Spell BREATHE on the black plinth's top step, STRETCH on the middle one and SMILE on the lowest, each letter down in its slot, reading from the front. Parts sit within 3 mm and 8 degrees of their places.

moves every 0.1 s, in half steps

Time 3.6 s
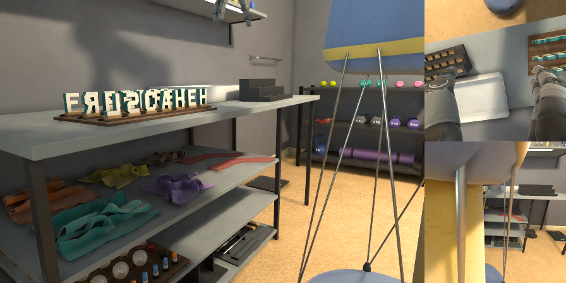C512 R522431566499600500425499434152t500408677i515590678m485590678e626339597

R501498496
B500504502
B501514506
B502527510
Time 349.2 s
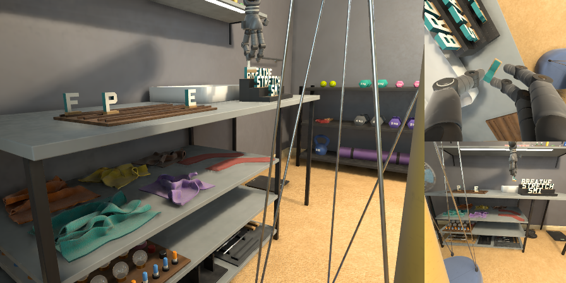C512 R544469582502598517544515412022t500468676i515526678m485500672e625321584

R585498603502448500500e641524472
R584500600502450500500e636532467
R582502598502452500500e616530466
R580504596502454498500e608546464
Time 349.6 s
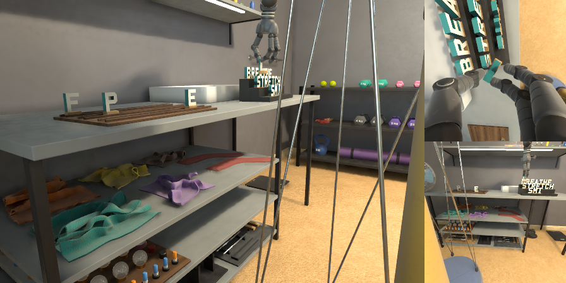C512 R562470605495598517573515434022t500468676i515526678m485500672e654326578

R577504593502456498500e604566462
R577508591502460500500e590572463
R579510593502460500500e569552468
R582512598502460500500e540528479
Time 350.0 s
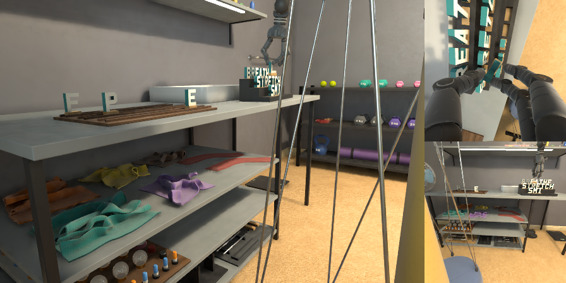C512 R579473626490598515590515459022t500468676i515526678m485500672e673339570

R580518598502462500500e523512488
R578526595504464501500
R567538581504470501500
R551548558502476500500
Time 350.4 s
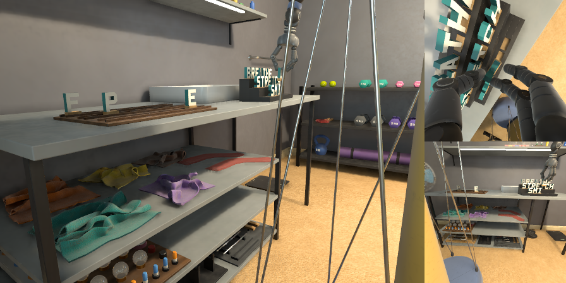C512 R594480646486598513597516483022t500468676i515526678m485500672e676341569

R527560531502482498500
R507566505502486498500
R497558493502492500500
R496542491
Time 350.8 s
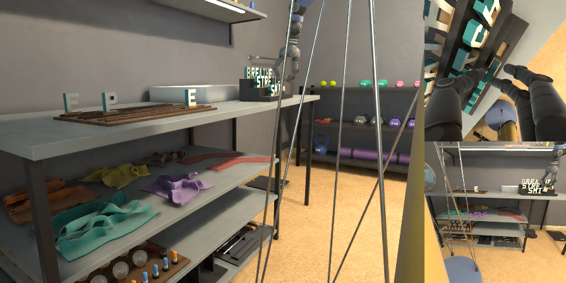C512 R596494649485598511598516491022t500468676i515526678m485500672e669343572

R496520491
R497506491502500500500
hold
hold
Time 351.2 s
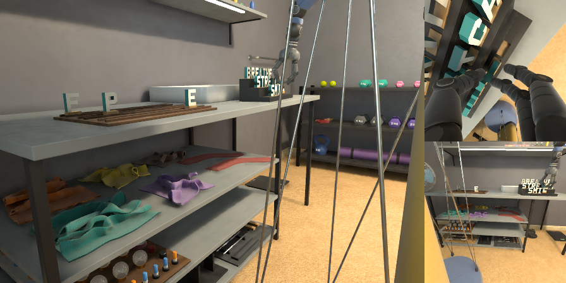C512 R595496648485598512598516491022t500468676i515526678m485500672e668344573

hold
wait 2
R498494498
hold
hold
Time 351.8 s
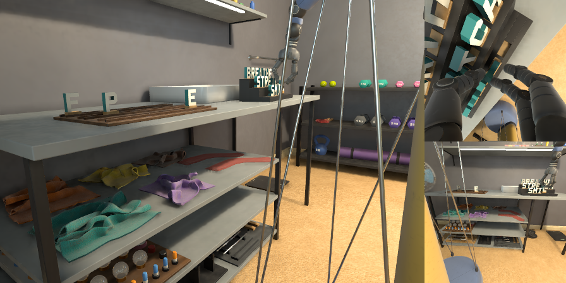C512 R595496648485598512598516491022t500468676i515526678m485500672e668344573

hold
R500500498502500498500
R498504500504498499500e494518501
R498504498504498499500e495520503
R503504496e496518501
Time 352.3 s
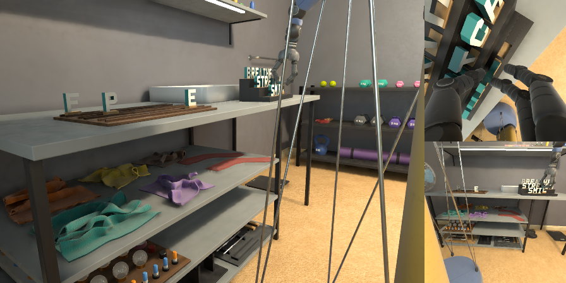C512 R595497648486598514599515493022t500468676i515526678m485500672e668346573

R500502498
R501508494
R499510496
R501512496e489516504
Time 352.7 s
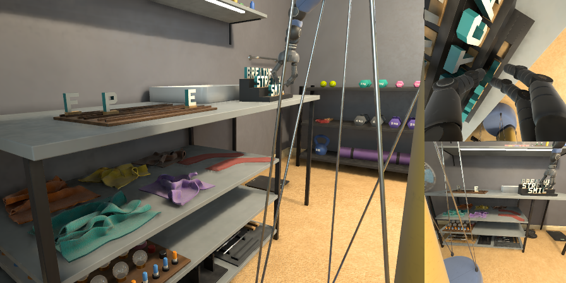C512 R595500648486598514599515493022t500468676i515526678m485500672e668347573

hold
R501500496
hold
hold
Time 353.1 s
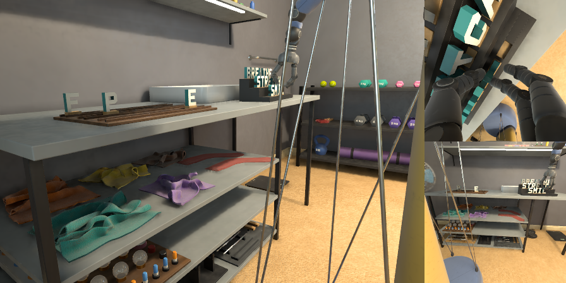C512 R595501648486598514599515493022t500468676i515526678m485500672e668348573

Rt500495500i500496501m500505503
Rt500492500m500508504
Rt500492500i500496501m500508504
Rt500491500i500496501m500505503
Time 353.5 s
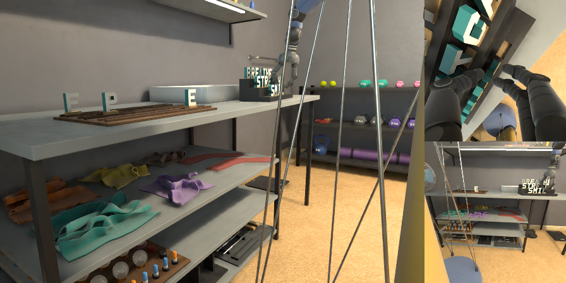C512 R595501648486598514599515493027t500465676i515523679m485506675e668348573

Ri500496501m500502502
Rt500493502i500495500
Rt500496502i500493499m500500501
Rt500498503i500493499
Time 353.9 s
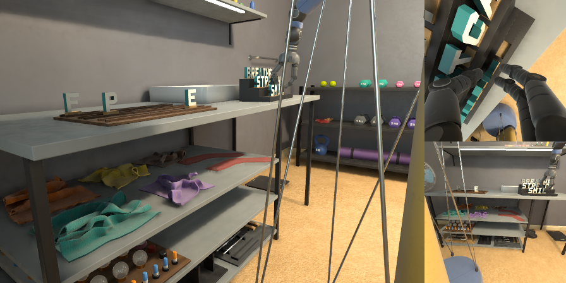C512 R595501648486598514599515493027t500463676i515517680m485508677e668348573

Rt500499502i500493498
Rt500500502i500496499
Rt500499501
Rt500498500
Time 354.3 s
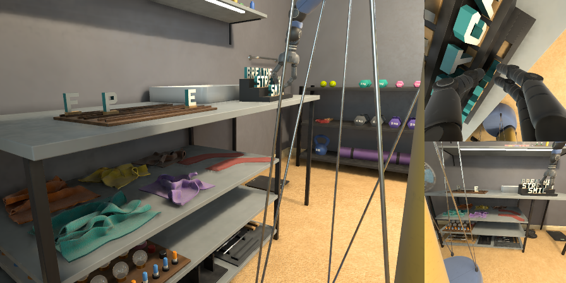C512 R595501648486598514599515493021t500466677i515511678m485508678e668348573

R500494498t500495499
R499478496t500496498
R496458489t500496498e518502489
R489446470500502500500t500499499e527502487
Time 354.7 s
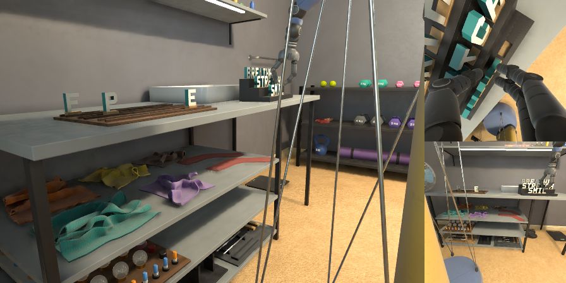C512 R594495647486598515599515492025t500462675i515511678m485508678e671348571

R481444448498504500500t500501501m500501500
R461454420498506500500m500502500
R443470398498506500500
R431482388498508500500
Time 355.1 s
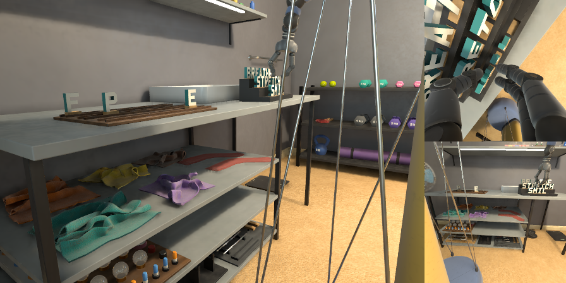C512 R585487629486598515598515488025t500463676i515511678m485510678e678347568

R423488387496510499500
R418492388496510499500e466500520
R413492393496510499500e452496528
R413490395496512501500e444498529
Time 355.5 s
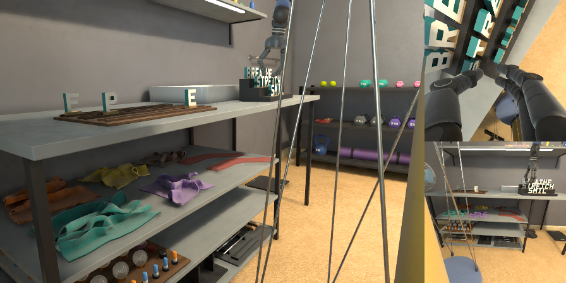C512 R568486605488598514597515480025t500463676i515511678m485510678e672347571

R411492395496512501500
R413492395496512499500
R411492395496512499500
R411492395496512501500e412500535
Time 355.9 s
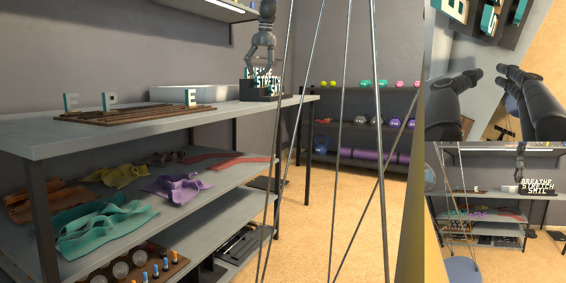C512 R549485582489599513594514470025t500463676i515511678m485510678e656348578

R413490397496512501500
R413488397496512501500
R413490393496512501500
R416492391496512499500e382506526
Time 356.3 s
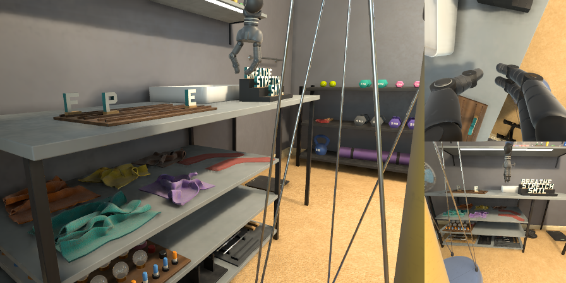C512 R531483560489599511591514461025t500463676i515511678m485510678e634349584

R415492393496514499500e373506520
R415492393496514501500e374512510
R416492391496512501500e375514506
R418494392496510501500e369514497
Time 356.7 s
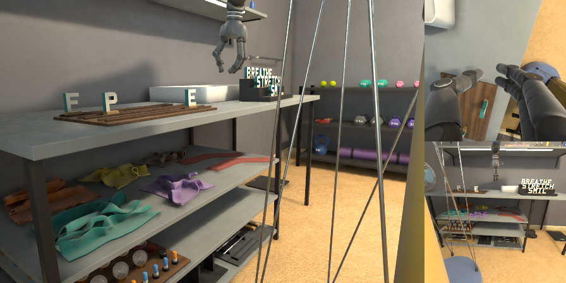C512 R515482539490599509587513453025t500463676i515511678m485510678e604351586

R418496392498510502500e362518488
R416498391498510502500e360520479
R418502390498510500500e361526473
R420512390498510502500e366532464
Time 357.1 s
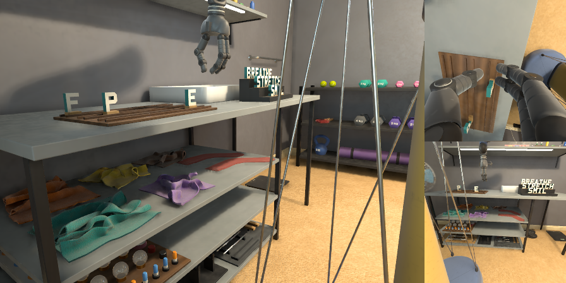C512 R496483513491599508583512445025t500463676i515511678m485510678e572355582

R423520395498508502500e373528459
R436532413498506502500e392520458
R451540432e419526463
R473540459e458532476
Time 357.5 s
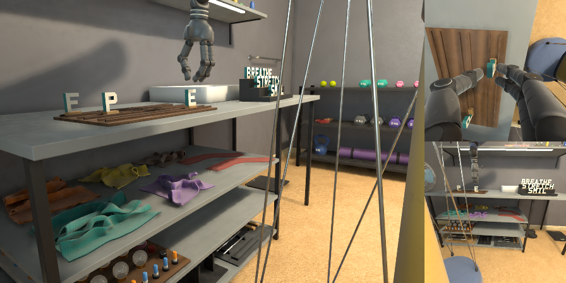C512 R483491496490599508580512442025t500463676i515511678m485510678e547360572

R491532482
R499518494
hold
R500498498500502500500
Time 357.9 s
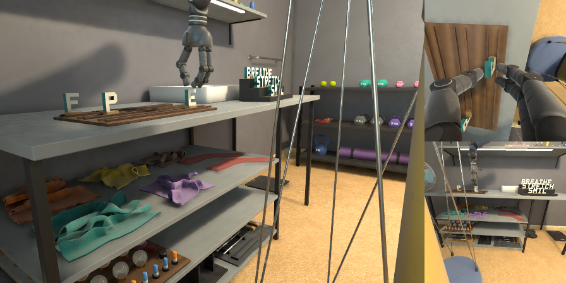C512 R483495495490599507580512442025t500463676i515511678m485510678e544364570

hold
R499496496
R498498498
R498502502
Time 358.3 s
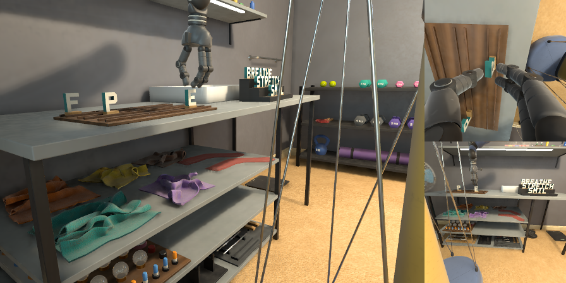C512 R482495495490599507580512441025t500463676i515511678m485510678e544364570

R495508503
R496516501
R498522500
R500522498
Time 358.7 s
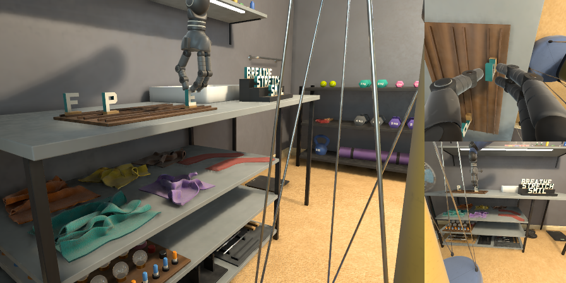C512 R482499496491599507580512441025t500463676i515511678m485510678e544366570

R500518498
R501510496
hold
hold
hold
